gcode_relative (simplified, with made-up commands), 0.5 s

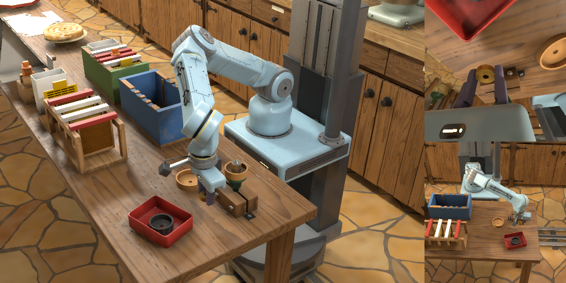R 558 340 891, 0 0 -100, -10 -99 0, 31. Base. Camera 1088 1165 1657, -47 -70 -53, -83 56 0

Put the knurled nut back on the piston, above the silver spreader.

G91 G1 X-40.5 Y-1.3 Z75.6 A0.3 B-0.1 C17.9 S0.1
